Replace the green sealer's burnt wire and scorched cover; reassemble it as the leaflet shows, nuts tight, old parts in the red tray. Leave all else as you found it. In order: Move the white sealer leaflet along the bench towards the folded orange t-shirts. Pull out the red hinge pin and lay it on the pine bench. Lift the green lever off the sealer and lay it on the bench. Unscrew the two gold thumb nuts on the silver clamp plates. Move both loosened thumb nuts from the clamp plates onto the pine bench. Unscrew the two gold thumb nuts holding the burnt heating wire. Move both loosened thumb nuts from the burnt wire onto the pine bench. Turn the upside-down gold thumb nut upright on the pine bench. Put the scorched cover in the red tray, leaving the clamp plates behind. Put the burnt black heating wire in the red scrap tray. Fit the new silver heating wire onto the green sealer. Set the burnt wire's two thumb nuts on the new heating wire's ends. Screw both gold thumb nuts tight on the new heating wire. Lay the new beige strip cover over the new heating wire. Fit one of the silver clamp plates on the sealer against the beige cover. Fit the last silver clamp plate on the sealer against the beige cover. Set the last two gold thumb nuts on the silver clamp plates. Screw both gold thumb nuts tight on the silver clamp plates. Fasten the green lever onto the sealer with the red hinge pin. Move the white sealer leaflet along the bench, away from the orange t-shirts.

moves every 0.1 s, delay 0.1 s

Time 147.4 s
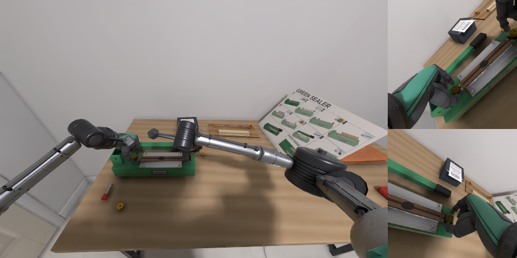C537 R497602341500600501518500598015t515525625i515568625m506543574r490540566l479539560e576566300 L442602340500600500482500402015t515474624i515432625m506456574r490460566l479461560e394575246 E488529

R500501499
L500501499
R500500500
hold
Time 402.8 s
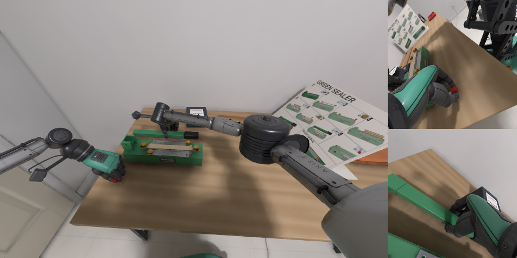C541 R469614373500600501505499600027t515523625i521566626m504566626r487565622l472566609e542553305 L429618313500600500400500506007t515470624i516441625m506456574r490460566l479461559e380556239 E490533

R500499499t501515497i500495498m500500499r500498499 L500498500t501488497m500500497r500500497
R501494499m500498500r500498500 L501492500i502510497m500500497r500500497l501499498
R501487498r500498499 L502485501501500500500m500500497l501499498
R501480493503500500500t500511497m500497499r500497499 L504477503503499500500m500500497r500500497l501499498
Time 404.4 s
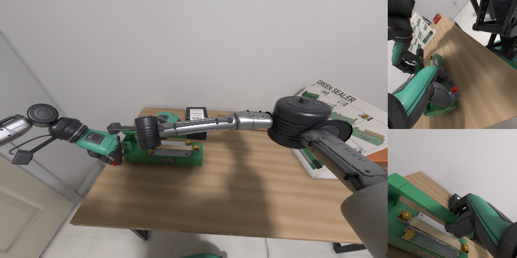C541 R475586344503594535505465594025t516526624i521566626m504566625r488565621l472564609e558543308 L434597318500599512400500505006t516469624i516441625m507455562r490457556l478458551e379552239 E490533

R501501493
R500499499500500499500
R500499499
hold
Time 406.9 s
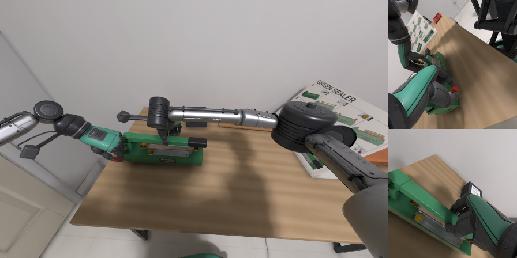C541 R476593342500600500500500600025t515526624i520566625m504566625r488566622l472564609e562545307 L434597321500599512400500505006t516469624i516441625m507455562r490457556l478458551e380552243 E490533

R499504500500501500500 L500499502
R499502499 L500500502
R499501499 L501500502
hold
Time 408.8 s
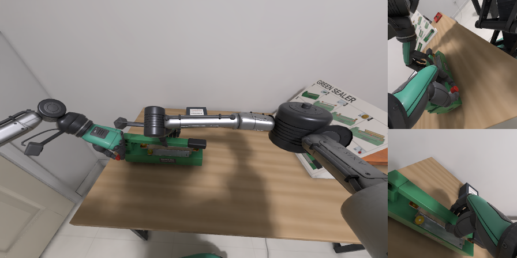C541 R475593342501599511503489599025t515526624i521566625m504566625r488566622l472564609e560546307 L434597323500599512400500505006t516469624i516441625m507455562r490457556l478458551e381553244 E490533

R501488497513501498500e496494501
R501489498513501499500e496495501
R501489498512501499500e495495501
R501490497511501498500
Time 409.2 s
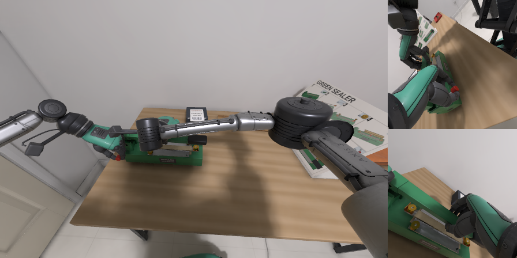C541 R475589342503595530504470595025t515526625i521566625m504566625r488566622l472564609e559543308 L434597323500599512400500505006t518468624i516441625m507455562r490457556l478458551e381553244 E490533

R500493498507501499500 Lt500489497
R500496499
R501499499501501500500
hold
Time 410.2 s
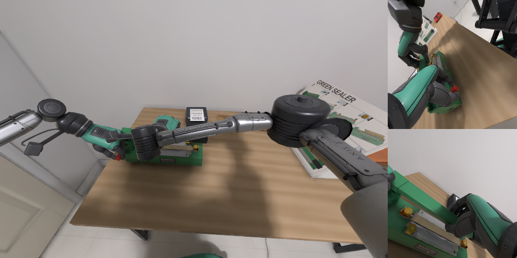C541 R476586341504592538505462592025t515526625i521566625m504566625r488566622l472564609e557542308 L434597323500599512400500505006t517468624i516441626m507455562r490457556l478458551e381553244 E490533

R500506501498500498500
R500508500
R500507500499499499500
R500504500496498500500
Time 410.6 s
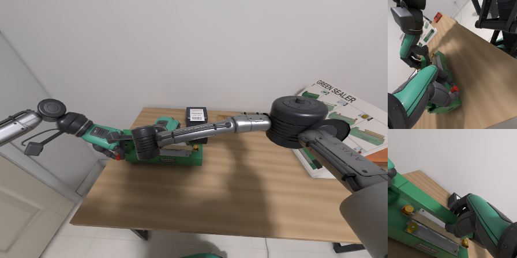C541 R476589342506593536504463593025t515526625i521566625m504566625r488566622l472564609e557543308 L434597323500599512400500505006t516468624i516441626m507455562r490457556l478458551e381553244 E490533

R500501501492497500500
R500500501490496501500
R500500502490495501500
R500499502489496500500t501512497r499498499e507496500
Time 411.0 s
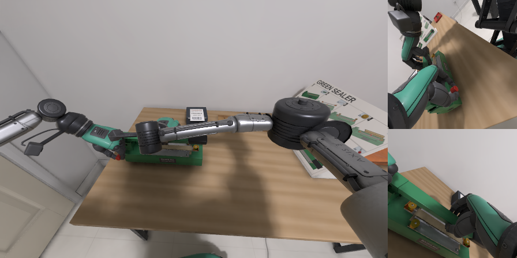C541 R475590342505596528500472596025t515526625i521566625m504566625r488566622l472564609e559543308 L434597323500599512400500505006t516468624i516441626m507455562r490457556l478458551e381553244 E490533

R501500502489498500500
R500499501489499500500
R500501501488500500500
R500501501489501500500
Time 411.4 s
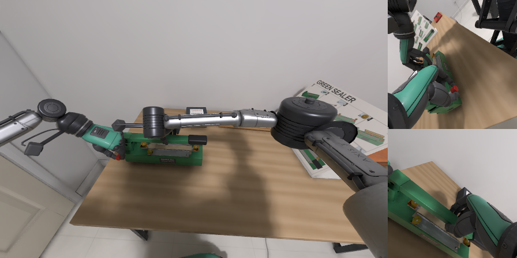C541 R476591342504599512497488599025t516526624i521566625m504566625r487565621l472564609e561543308 L434597323500599512400500505006t516468624i516441626m507455562r490457556l478458551e381553244 E490533

R500502501491501500500
R500504501495502500500
R500506500498503500500
R499507500500503500500
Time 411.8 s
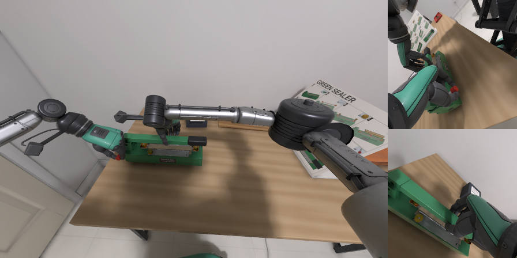C541 R475593342504600499499501600025t516526624i521566625m504566625r487565621l472564609e560544308 L434597323500599512400500505006t516468624i516441626m507455562r490457556l478458551e381553244 E490533

R498505500500502500500
R498504500
R499503500501501500500
Rt499511497
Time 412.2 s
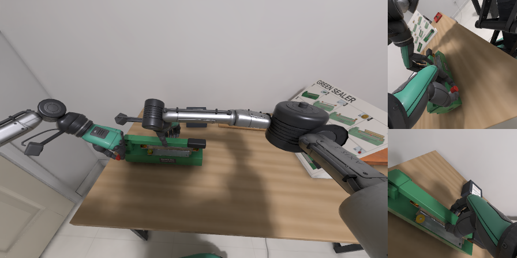C541 R475596342504600498502501600025t515526624i521566625m504566625r487566621l472564609e558545308 L434597323500599512400500505006t516468624i516441626m507455562r490457556l478458551e381553244 E490533

R500500499
hold
hold
R500499500
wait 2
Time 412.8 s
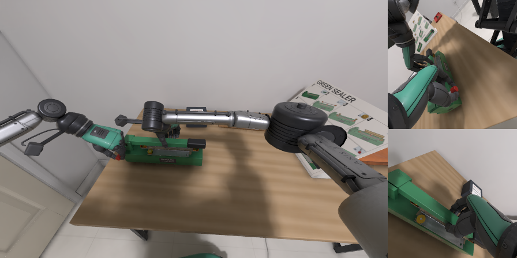C541 R475596342504600499502500600025t515526624i521566625m504566625r487566621l472564609e558546308 L434597323500599512400500505006t516468624i516441626m507455562r490457556l478458551e381553245 E490533

R500500500t500509498i500496499m500498499r500499500
Rt500503500i500498500m500499500
Rt500499500i500501500m500501500r500501500l500501500
Rt500499500i500501500m500502500r500502500l500502500
Rt500499500i500502500m500503500r500503500l500503500
Rt500498500i500503500m500503500r500503500l500503500
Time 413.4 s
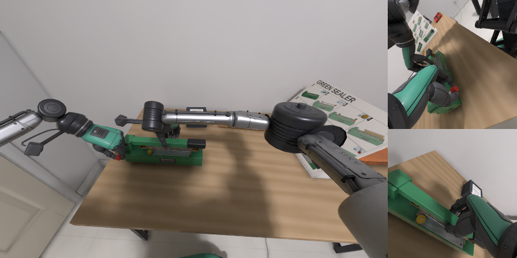C541 R475596343504600500502500600028t515524625i521567625m504567625r487567621l472565609e558546308 L434597323500599512400500505006t516468624i516441626m507455562r490457556l478458551e381553245 E490533

Rt500495500i500506500m500506500r500507500l500507500
Rt500494500i500507500m500506500r500507500l500511500
Rt500496500r501506500
hold
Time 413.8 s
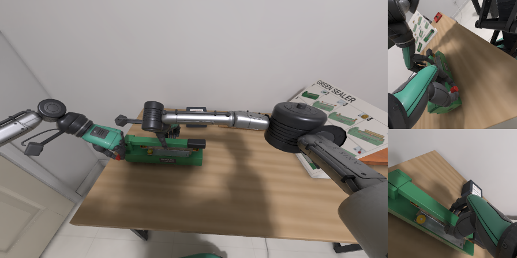C541 R475596343504600499502500600038t514520625i521573625m504573625r487573622l472572609e558546308 L434597323500599512400500505006t516468624i516441626m507455562r490457556l478458551e381553245 E490533

hold
hold
R500498499
R501489499e501492501
R502480500499498500500
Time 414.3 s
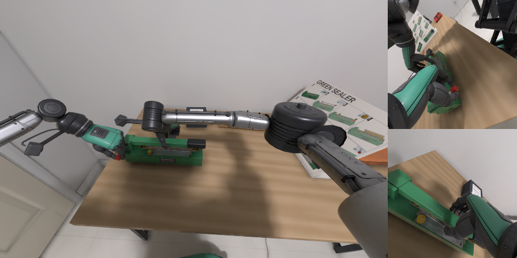C541 R475596342504600499502501600042t514518625i521575625m504575625r488576622l472578609e558546308 L434597323500599512400500505006t516468624i516441626m507455562r490457556l478458551e381553244 E490533

R506481500499485501500
R510487499499471501500
R515492499500461501500e546496493
R517494498500456502500e549497489
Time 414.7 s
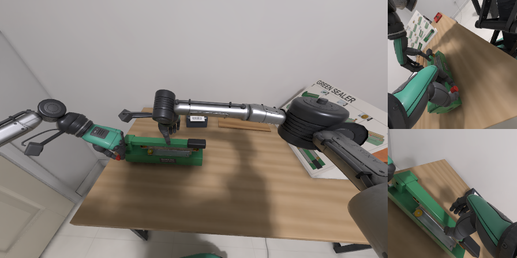C541 R478589342504600500468501595042t514518625i521575625m504575625r488576622l472578609e570542307 L434597323500599512400500505006t515468624i516441626m507455562r490457556l478458551e381553245 E490533

R518495498499454502500e546498487
R517496498499454502500e538500487
R517495499499454502500
R517495499499455502500
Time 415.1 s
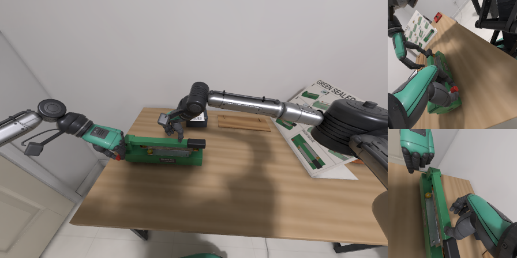C541 R484587341502600501421501562042t514518625i521575625m504575625r488576622l472578609e583541303 L434597323500599512400500505006t515468624i516441626m507455562r490457556l478458551e381553245 E490533

R514496500499461502500
R510497500499470502500
R506498499499483502500
hold
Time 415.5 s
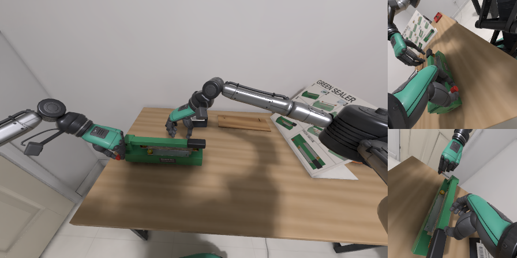C541 R490586341500600501401500516042t514518625i521575625m504575625r488576622l472578609e588543300 L434597323500599512400500505006t515468624i516441626m507455562r490457556l478458551e381553244 E490533

R501500500500499500500
hold
R500500500
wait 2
L501499501501499499500
L501499502
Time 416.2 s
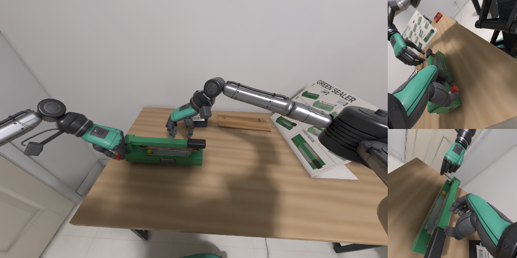C541 R490586341500600500401500514042t514518625i521575625m504575625r488576622l472578609e588544300 L434597323500599512400500505006t515468624i516441626m507455562r490457556l478458551e381553244 E490533

L500499503500498500500
L500499504
L501499504
L501500503
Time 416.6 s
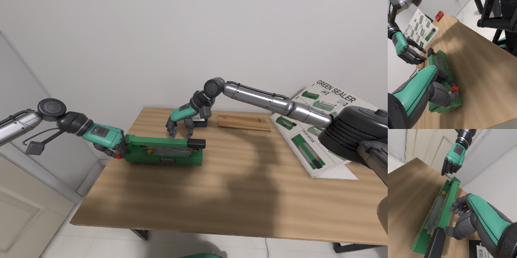C541 R490586341500600500401500514042t514518625i521575625m504575625r488576622l472578609e588544300 L434597325501599512400500503006t515468624i516441626m507455562r490457556l478458551e382553245 E490533

L500500502
L500499502
L500499502
hold
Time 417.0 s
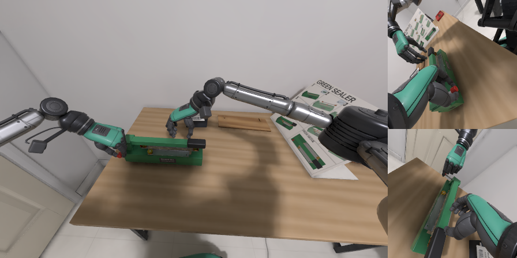C541 R490586341500600500401500514042t514518625i521575625m504575625r488576622l472578609e588544300 L434597326501599512400500503005t515468624i516440626m507455562r490457556l478458551e382553246 E490533

hold
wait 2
L501499502
L501499504
L500500506
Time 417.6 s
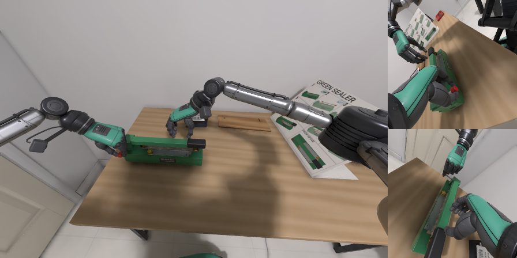C541 R490586341500600500401500514042t514518625i521575625m504575625r488576622l472578609e588544300 L434597326501599512400500503005t515468624i516440626m507455562r490457556l478458551e382553247 E490533

L500500506
L501499508
L501499509e504497508
L501500510
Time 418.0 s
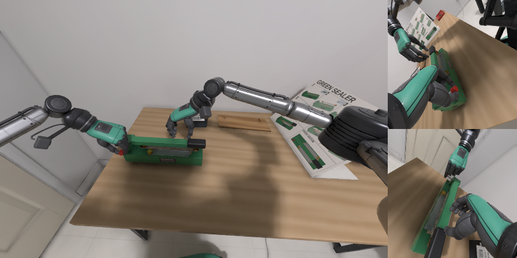C541 R490586341500600500401500514042t514518625i521575625m504575625r488576622l472578609e588544300 L435596329501599512400500503005t515468624i516440626m507455562r490457556l478458551e384554249 E490533

L501500510501500500500
L501500509
L500499508
L500499507
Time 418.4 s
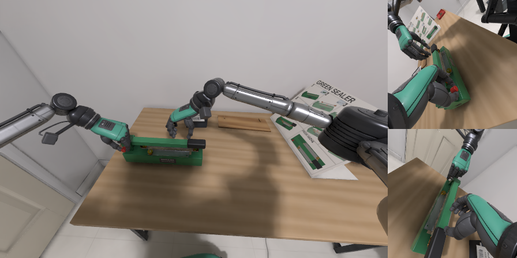C541 R490586341500600500401500514042t514518625i521575625m504575625r488576622l472578609e588544300 L435597333501599512400500503006t515468624i516441626m507455562r490457556l478458551e386554253 E490533

L500500506
L500500505
L501499504
L500499502
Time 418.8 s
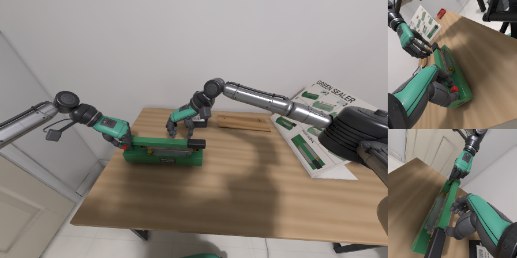C541 R490586341500600500401500514042t514518625i521575625m504575625r488576622l472578609e588544300 L435597336501599512400500503005t515468624i516440626m507455562r490457556l478458551e387554255 E490533

L500499501
hold
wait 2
Rt501496500i500504500m500504500r500504500l500504500 Lt501494499i501505499
Lt499500500i500501500
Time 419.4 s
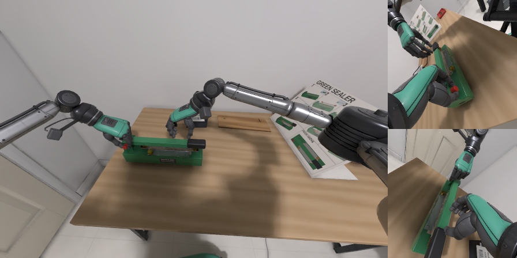C541 R490586341500600500401500514042t514518625i521575625m504575625r488576622l472578609e588544300 L435597337501599513400500503006t516468624i516440626m507455562r490457556l478458551e388554255 E490533

Lt500501500i500499500
Rt500499500 Lt500502500i500499500
Lt500502500i500498500
L500500500t500503500i500497500
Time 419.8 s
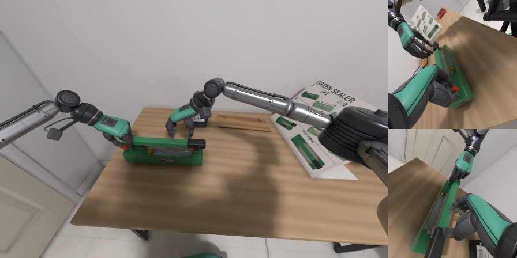C541 R490586341500600500401500514049t515514625i521579625m504579625r488580621l472581609e588544300 L435597337501599513400500503008t516470624i516439626m507455562r490457556l478458551e388554255 E490533

Lt500506500i499492500m500501504r500502504l500502503
Lm500500505r500501504l500501503
Li499495499m500501507r500502507l501502506
Lm500500503l501501503
